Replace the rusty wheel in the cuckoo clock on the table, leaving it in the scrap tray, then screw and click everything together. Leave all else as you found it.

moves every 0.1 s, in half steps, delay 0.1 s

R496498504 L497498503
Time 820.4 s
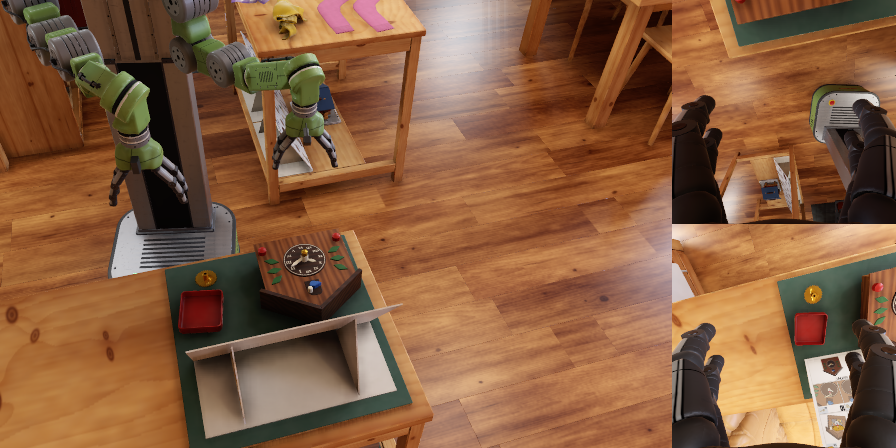C546 R404735501500600500600500509126t518426647i518574647m482574647r482426647e359688563 L487757559500600500400500491126t518574647i518426647m482426647r482574647e436722611

B502500503
B507500512
B514501524
B522502537
B529503548
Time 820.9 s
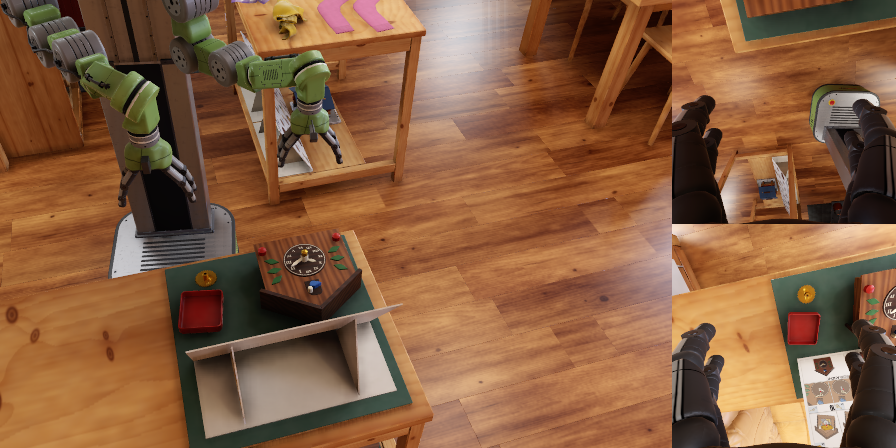C546 R414735500500600500599500515126t518426647i518574647m482574647r482426647e366688558 L493757563500600500401500485126t518574647i518426647m482426647r482574647e440722611

B534504558
B539505566
B543506572
B545506577
B547506580
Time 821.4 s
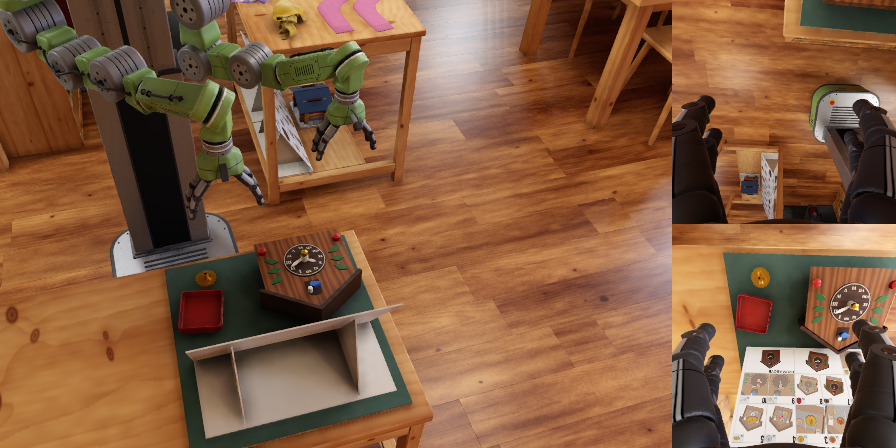C546 R456735497500600500592500538126t518426647i518574647m482574647r482426647e395688543 L517757577500600500408500462126t518574647i518426647m482426647r482574647e453722612

B547506580
B547506579
B544506576
B542506571
B538505564
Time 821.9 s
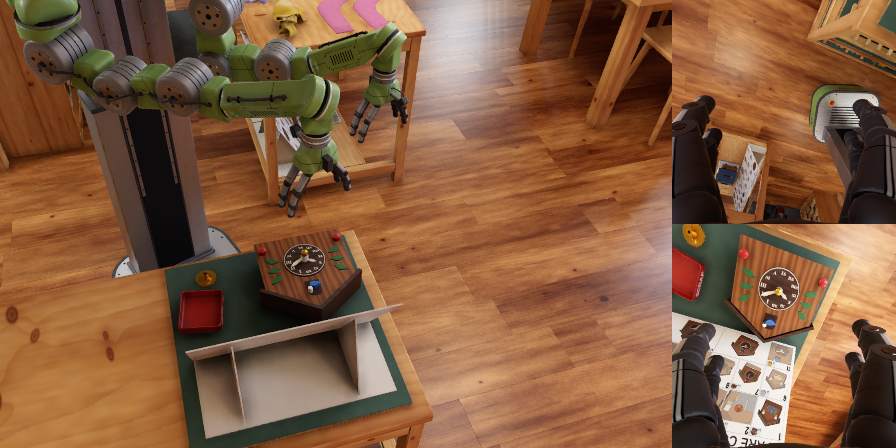C546 R502736507500600500578500562126t518426647i518574647m482574647r482426647e431688534 L539758601500600500422500438126t518574647i518426647m482426647r482574647e468722617

B532504555
B526503545
B520502533
B513500521
B505500509
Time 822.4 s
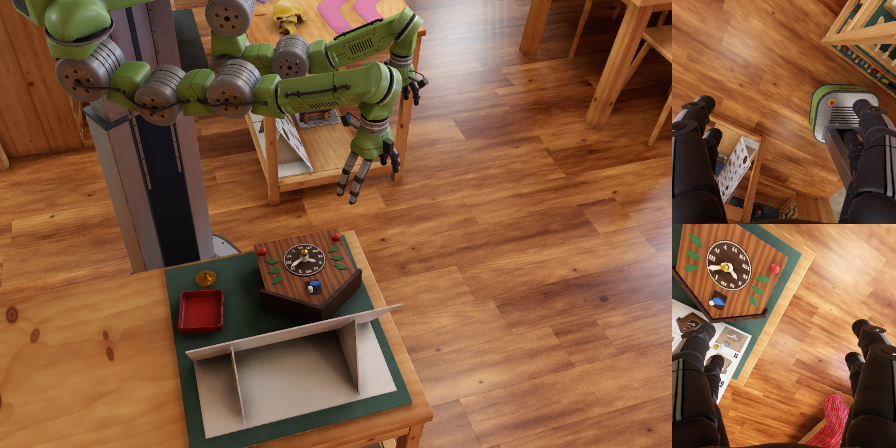C546 R526736518499600500568500573126t518426647i518574647m482574647r482426647e451688534 L548758616500600500432500427126t518574647i518426647m482426647r482574647e475722621

hold
hold
hold
hold
hold
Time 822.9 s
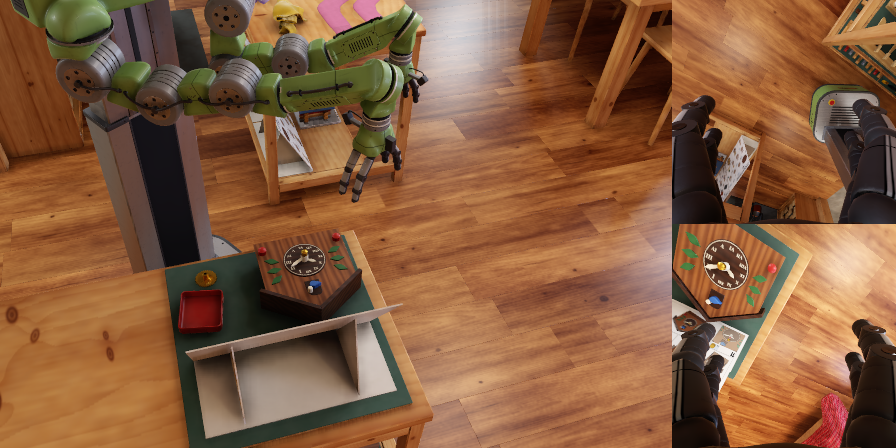C546 R525735519500600500568500574126t518426647i518574647m482574647r482426647e451688534 L547757617500600500432500426126t518574647i518426647m482426647r482574647e475722621

hold
hold
hold
hold
hold
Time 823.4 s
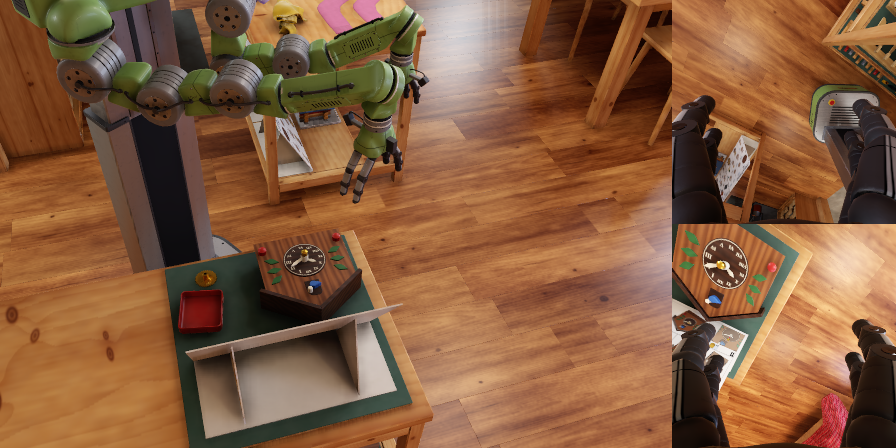C546 R526735518500600500568500574126t518426647i518574647m482574647r482426647e451688534 L548757617500600500432500426126t518574647i518426647m482426647r482574647e475722621

R494504500 L497502500
R496512499e501512499 L497512500e504514498
R494522500e501522499 L497522500e504524498
R494520500e501522499 L497520500e504524498
hold
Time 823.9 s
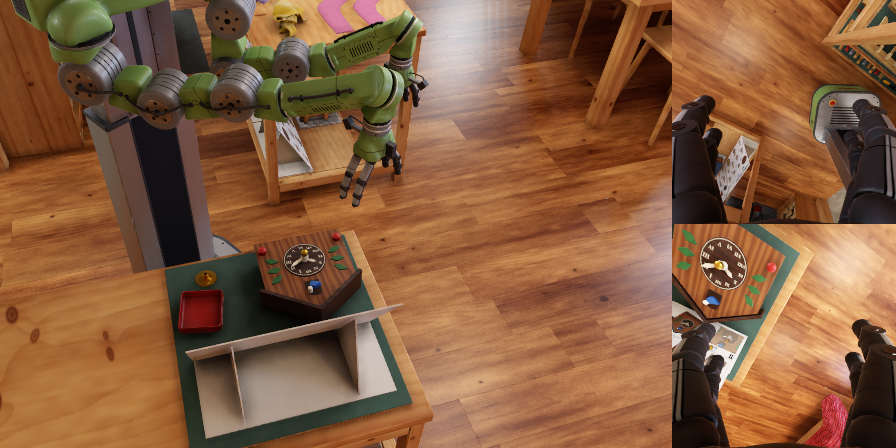C546 R526739518500600500568500574126t518426647i518574647m482574647r482426647e451691534 L548761617500600500432500426126t518574647i518426647m482426647r482574647e475725621

hold
hold
hold
hold
hold
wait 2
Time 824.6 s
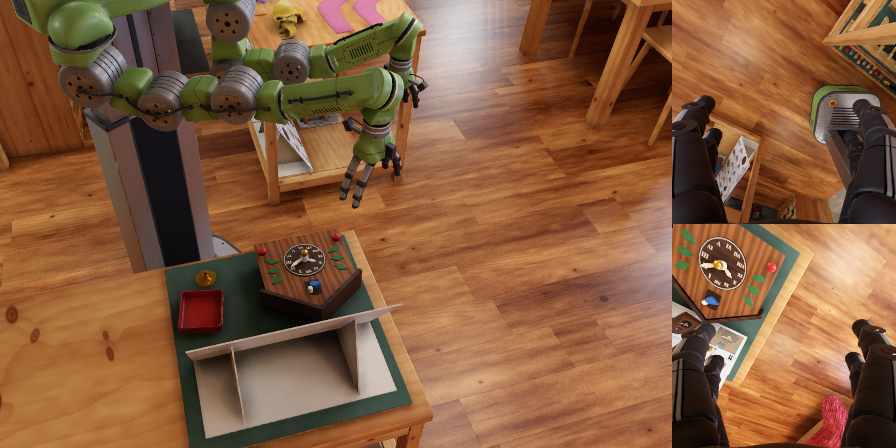C546 R526739518500600500568500574126t518426647i518574647m482574647r482426647e451692534 L548761617500600500432500426126t518574647i518426647m482426647r482574647e475726621

L496498499
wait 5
R476520494499490499500t500504500i500496500m500496500r500504500 Lt500496500i500504500m500504500r500496500
R456544483500478497500t500509500i500491500m500491500r500509500 Lt500490500i500510500m500510500r500490500
R436566475500470497500t500512500i500488500m500488500r500511500 Lt500488500i500512500m500512500r500488500
R430570472500466497500t500510500i500489500m500489500r500511500 Lt500490500i500511500m500511500r500489500
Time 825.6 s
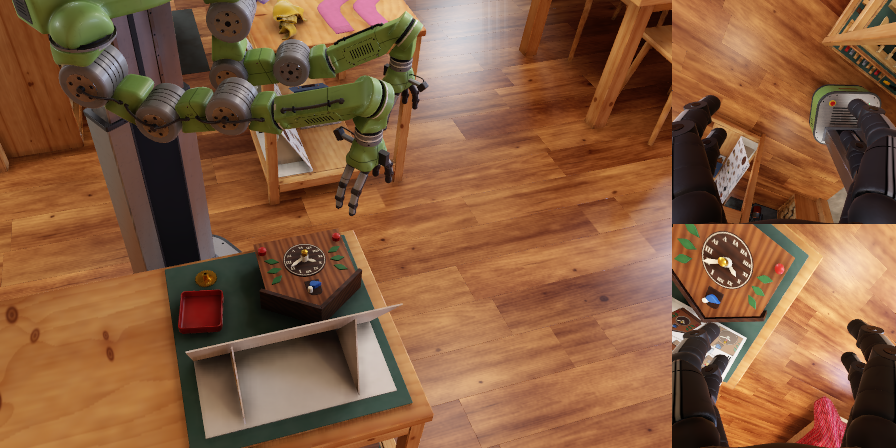C546 R519747515502600500557499582115t518435647i518565647m482565647r482435647e445704533 L548761617500600500432500426114t518565647i518435647m482435647r482565647e475726621

R426576471499464499500t500507500i500489500m500489500r500511500 Lt500493500i500511500m500511500r500489500
R427576472499462499500t500505500i500489500m500489500r500511500 Lt500495500i500511500m500511500r500489500
R426578471497462500500t500505500i500489500m500489500r500511500 Lt500495500i500511500m500511500r500489500
R427576472497464500500t500506500i500489500m500489500r500511500 Lt500494500i500511500m500511500r500489500
R436574475500468500500t500507500i500489496m500489496r500511496e445554497 Lt500493500i500511500m500511500r500489500
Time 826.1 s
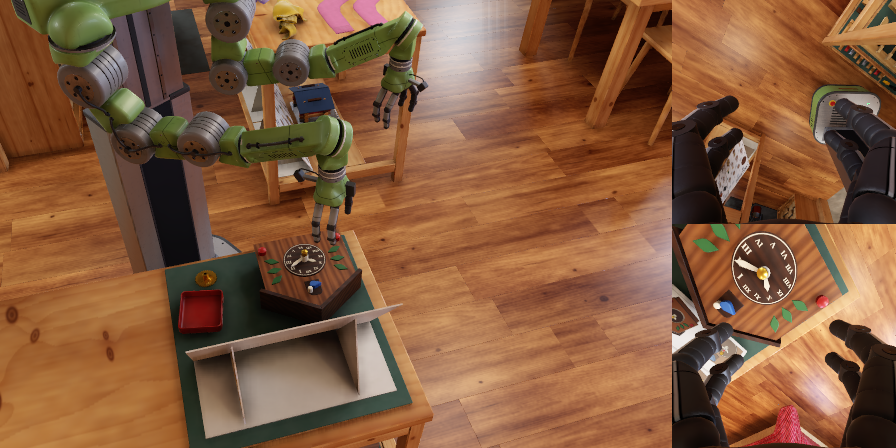C546 R503765508504600499531499595090t518444647i518550647m482550647r482450647e431721532 L548761616500600500432500426090t518556647i518450647m482450647r482550647e475726621

R446572479500472500500t500508500i500489491m500489491r500511492e452546499 L497498500t500492500i500511500m500511500r500489500
R461564486500482500500t500509499i500488485m500488485r500512485e466538501 Lt500491500i500512500m500512500r500488500
R477550492497490500500t500509496i500489487m500489487r500511487 Lt500491500i500512500m500512500r500488500
R489528498t500509492i500490492m500490492r500510491 Lt500491500i500512500m500512500r500488500
Rt500509489i500490497m500490497r500510497 Lt500491500i500512500m500512500r500488500
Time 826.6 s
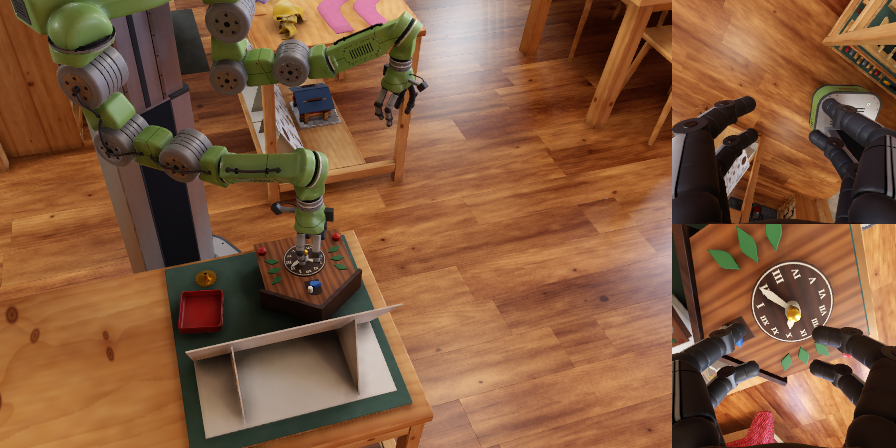C546 R493781504505600499513500599055t518459643i518530631m482530631r482470631e419734532 L548761616500600500432500426057t518541647i518468647m482468647r482532647e476726621

Rt500512487i500494499m500494499r500506499 Lt500488500i500506500m500506500r500494500
Rt500510491i500495500m500495500r500505500 Lt500488500i500506500m500506500r500494500
Rt500508495i500496500m500496500r500504500 Lt500487500
Rt500506499r500504500 Lt500489497i500519494m500519494r500481494
Rt500505500 Lt500498500i500501500m500501500r500499500
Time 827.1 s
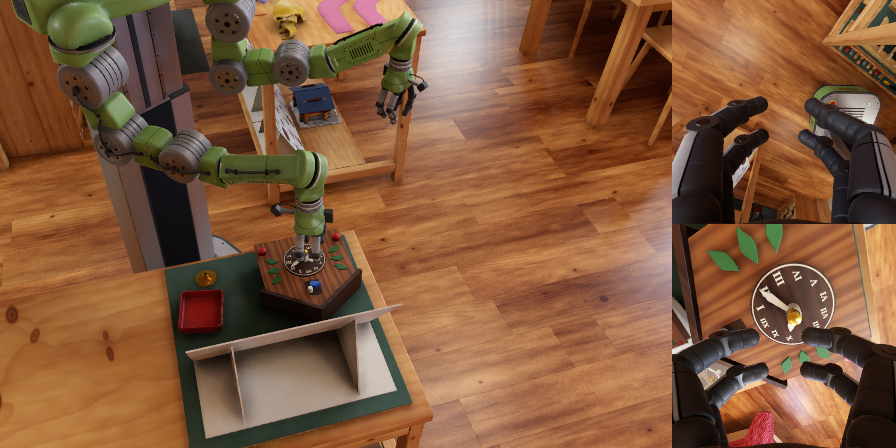C546 R493781504505600499513500599034t518473630i518522631m482522631r482478631e419734532 L548761617500600500432500426032t518525647i518477647m482477647r482523647e476726621

Rr500500499 Lt500499500
Rt500506499i500494498m500494498r500505498 Lt500501501
R496498502t500502500i500499500m500499500r500500501
Rt500503499i500495498m500495498r500505499
Rt500500501i500502501m500502501r500498501
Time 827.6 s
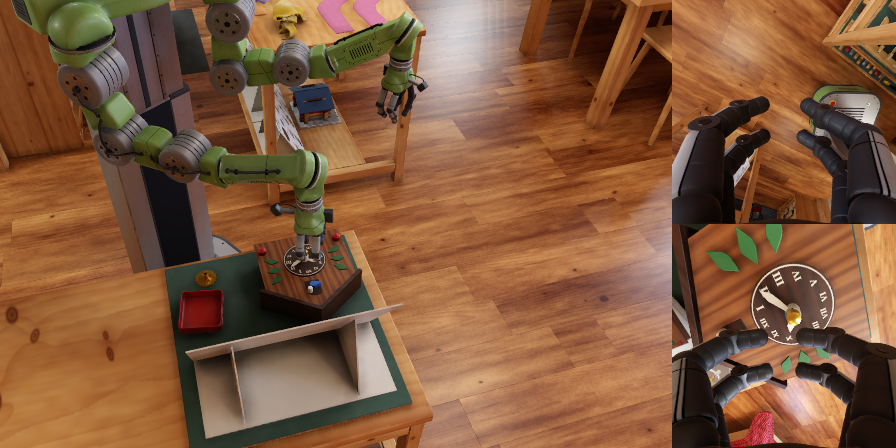C546 R493781504505600499513500599023t518479630i518518630m482518630r482481630e419734532 L548761617500600500432500426029t518523646i518478647m482478647r482522647e476726621

hold
Ri500503501m500503501
R496502504
R495510514501502499500
R493524519
R495538511500502500500
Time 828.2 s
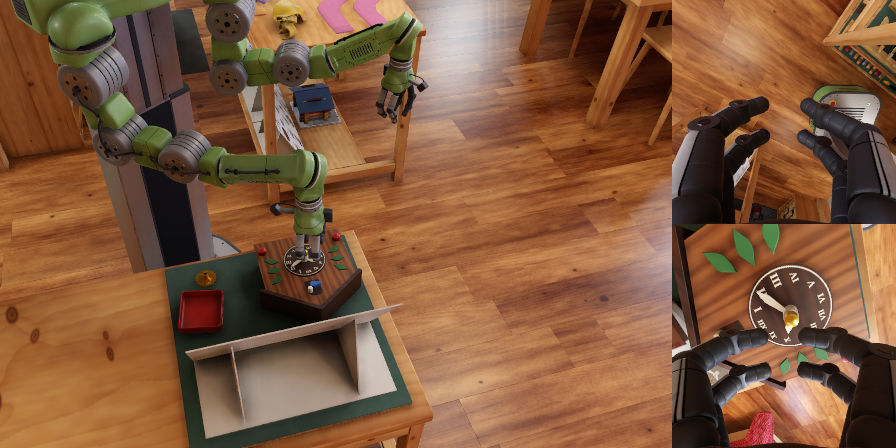C546 R492783506505600499514500599025t518479631i518520630m482520630r482480630e417736533 L548761616500600500432500426029t518523646i518478647m482478647r482522647e476726621

R497538503
R499528499
R497514500
hold
hold
